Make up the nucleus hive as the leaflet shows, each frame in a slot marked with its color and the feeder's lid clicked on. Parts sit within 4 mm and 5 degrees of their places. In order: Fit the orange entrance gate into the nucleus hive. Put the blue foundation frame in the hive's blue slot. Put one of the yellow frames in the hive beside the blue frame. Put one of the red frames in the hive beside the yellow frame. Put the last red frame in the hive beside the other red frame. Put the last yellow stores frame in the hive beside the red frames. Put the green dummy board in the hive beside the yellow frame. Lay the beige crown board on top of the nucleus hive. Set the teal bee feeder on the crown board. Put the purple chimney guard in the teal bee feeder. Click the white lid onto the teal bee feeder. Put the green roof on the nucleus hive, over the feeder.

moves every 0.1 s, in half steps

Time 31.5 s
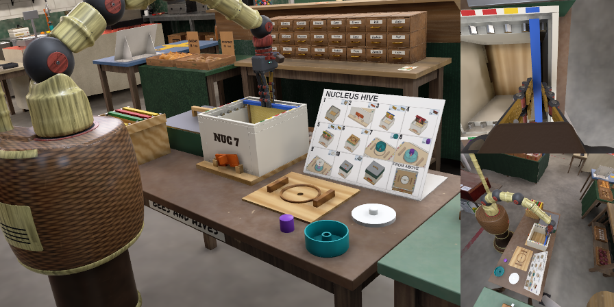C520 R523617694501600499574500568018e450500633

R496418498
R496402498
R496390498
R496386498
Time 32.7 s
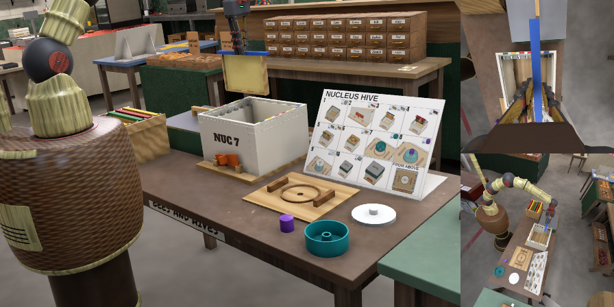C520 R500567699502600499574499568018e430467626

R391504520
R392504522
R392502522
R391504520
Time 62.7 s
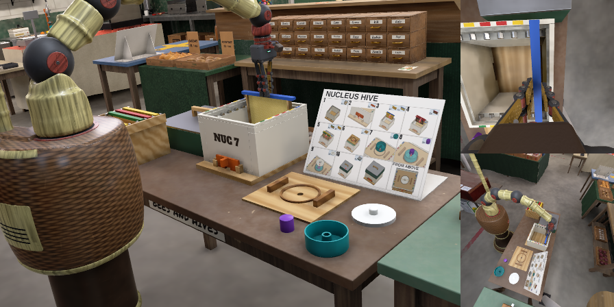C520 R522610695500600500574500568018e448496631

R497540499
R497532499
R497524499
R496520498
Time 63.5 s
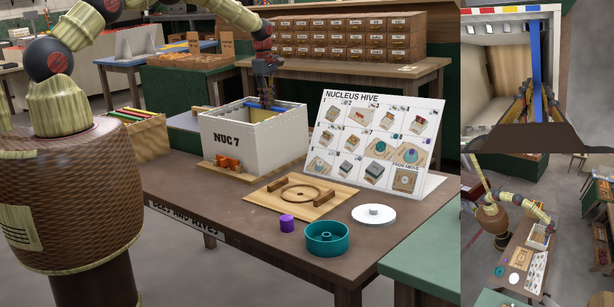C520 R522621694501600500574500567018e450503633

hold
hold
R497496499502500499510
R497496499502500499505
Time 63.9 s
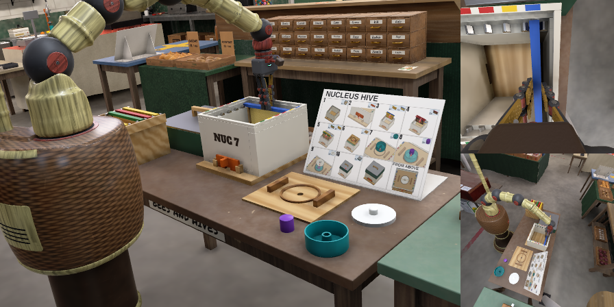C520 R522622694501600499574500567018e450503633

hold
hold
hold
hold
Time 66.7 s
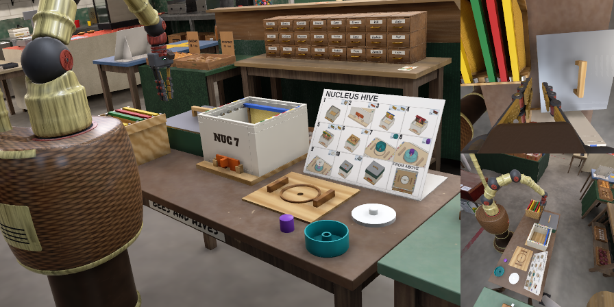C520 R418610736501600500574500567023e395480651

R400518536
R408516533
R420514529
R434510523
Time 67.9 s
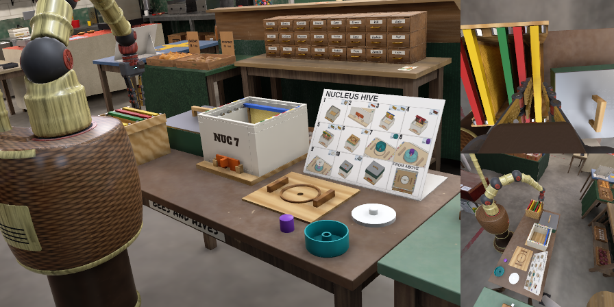C520 R388617748500600500574500567023e380488660

hold
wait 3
R504496495
R506496494
hold
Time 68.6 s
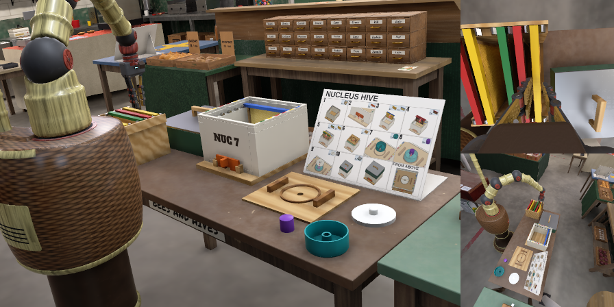C520 R388617748500600500574500567023e380488660

hold
hold
R498510497500498500500
R495522496
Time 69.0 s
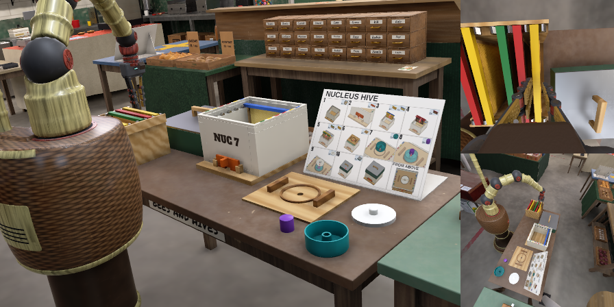C520 R388619748500600500573500568023e380488660

R497526495
R501518497500500500486
R501512497
R501508497
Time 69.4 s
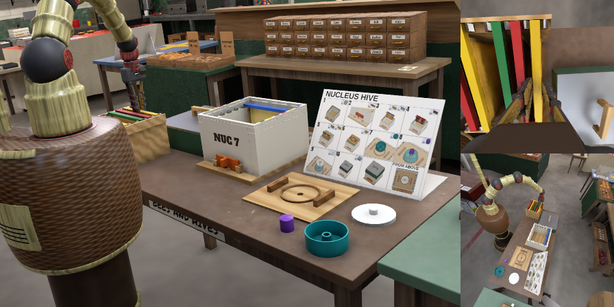C520 R387624748500600500573500568022e380491661

hold
hold
hold
R501480497
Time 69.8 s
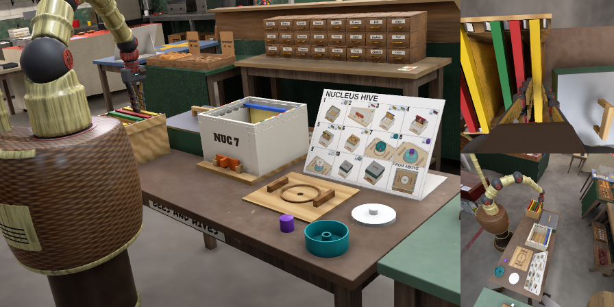C520 R388624748500600500573500568019e380492662

R501460497
R502432499
R501410497
R500394496
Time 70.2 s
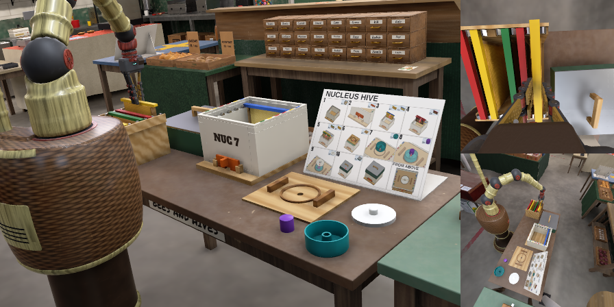C520 R388610748500600500573500568019e380485658

R498384497
R499380498
R503382498
R512386493
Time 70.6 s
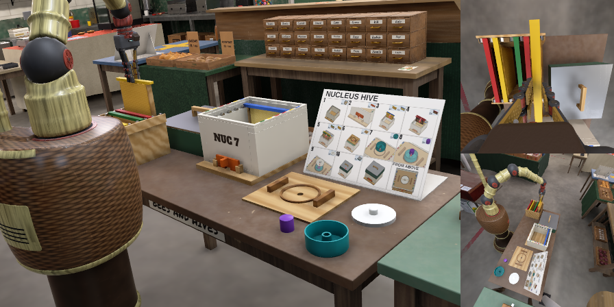C520 R388587748500600499573500568019e379474652

R527392486
R555418472
R582448458
R599474451
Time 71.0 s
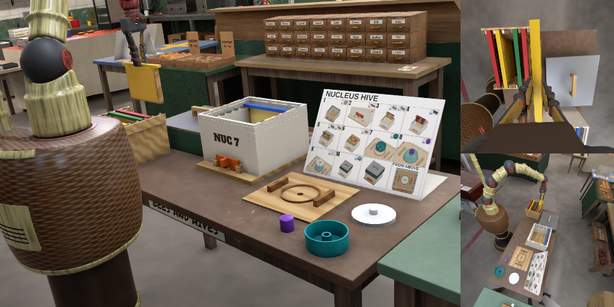C520 R401573741500600500573500568019e384465644

R601486451
R600492452
R599496451
R599494451
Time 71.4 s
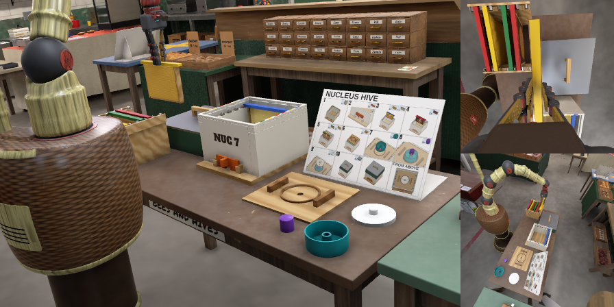C520 R423573731500600500573500568019e393461638

R600494450
R600494450
R600494450
R599494451
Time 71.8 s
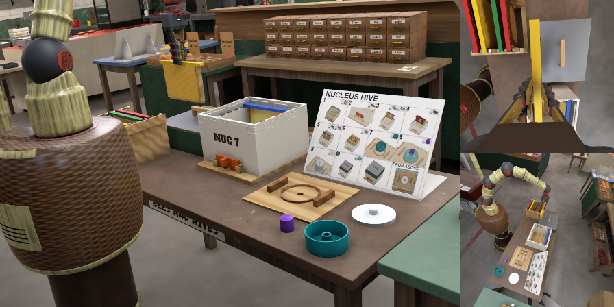C520 R445573721500600500573500568019e402460633

R599494451
R599494451
R601494451
R601494451
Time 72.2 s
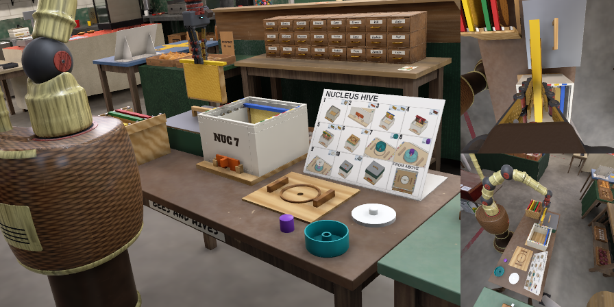C520 R464573712500600500573500568019e412461629

R600494452
R599494451
R599496451
R600496450
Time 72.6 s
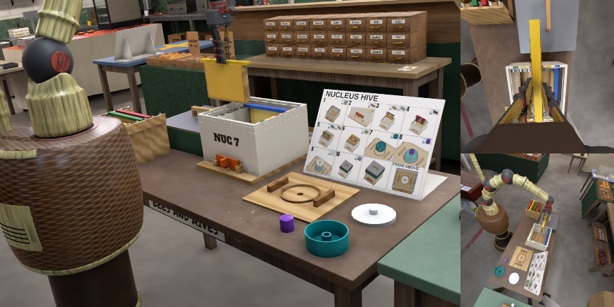C520 R485574702500600500573501568019e422464626

R599494451
R590494456
R577494461
R561494469
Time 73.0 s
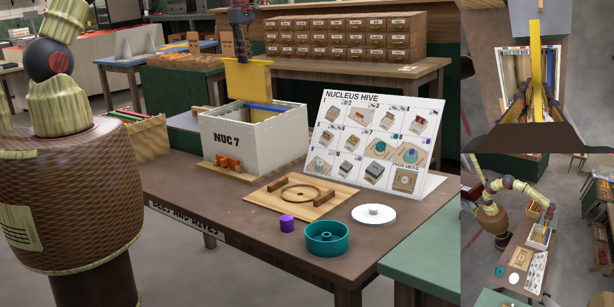C520 R507574692500600500573501568019e432469623

R547492477
R532492483
R522494487
R514492492
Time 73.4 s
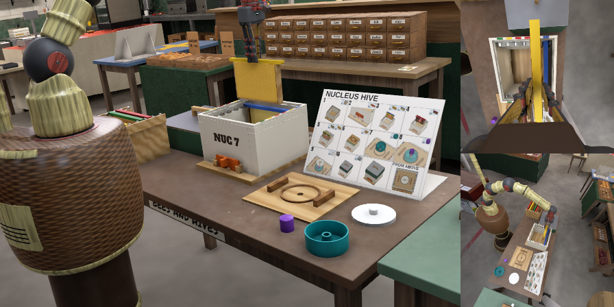C520 R515574689500600500573500568019e437472622

R508492493
hold
hold
R497492499
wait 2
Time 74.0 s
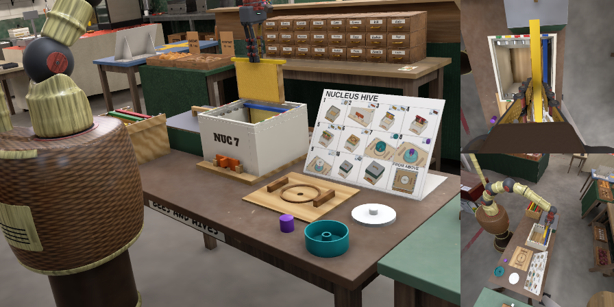C520 R516574688500600500573500568019e438473622

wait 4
R493492500
R491492501
hold
hold
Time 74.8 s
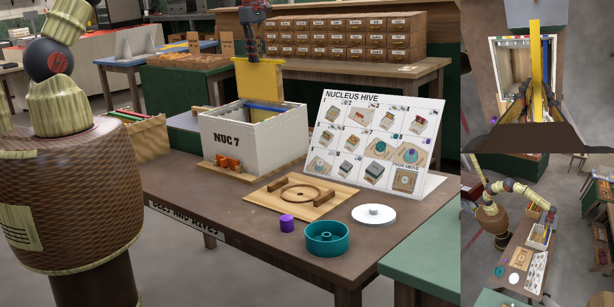C520 R515574688500600500573500568019e437472622

hold
R499510498
R499530498
R498558497
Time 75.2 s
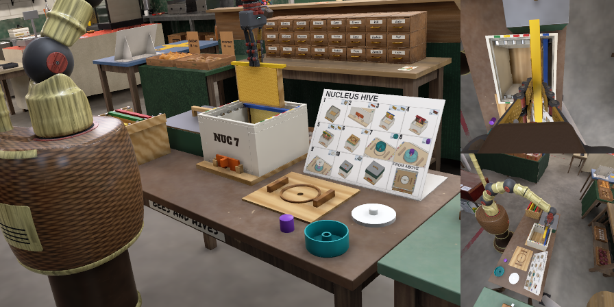C520 R515579688500600500573500568019e438474623

R499574498
R496588498
R497592499
R496590498
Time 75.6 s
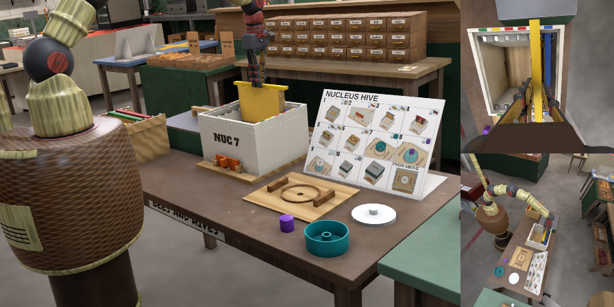C520 R516600688500600500573500568019e442482626

R496582498
R497564499
R496550498500502500500
R497536499
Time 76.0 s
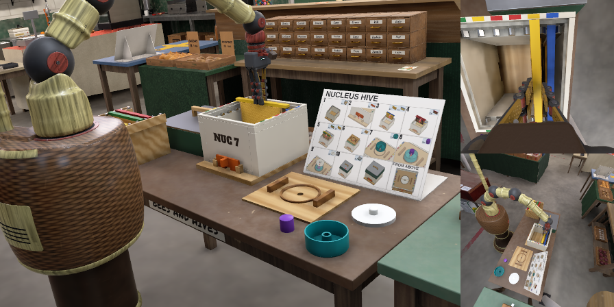C520 R516614688500600499574500568019e445490628

R497528499
R497518499
R496516498
R497510499
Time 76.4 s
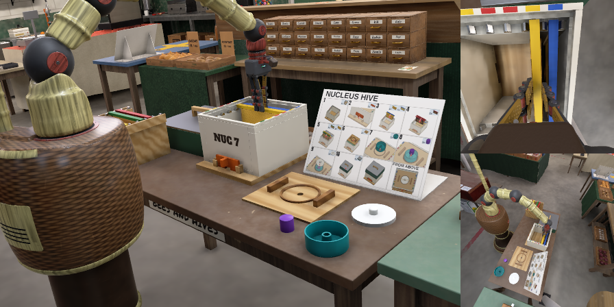C520 R516621688500600499574500567019e446494629

R497504499
hold
hold
hold
R497496499500500500510
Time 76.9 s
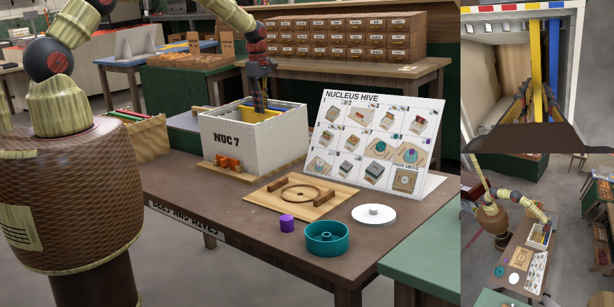C520 R516622688500600499574500567019e447495630

R497496499500500500505
hold
hold
R496496498
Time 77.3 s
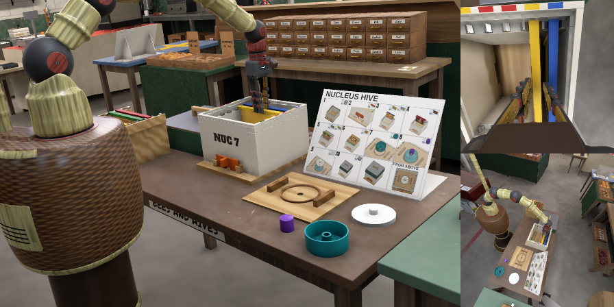C520 R516621688500600499574500567027e447495630

R496480498
R493458500502498499500
R476434507
R453424514500500500500
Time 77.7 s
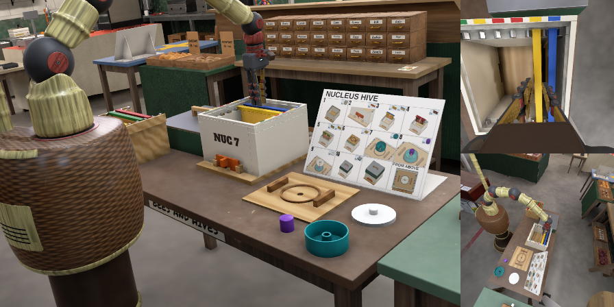C520 R514614689500600500573499568024e444490628

R425438526
R405464536
R393484540
R394488542
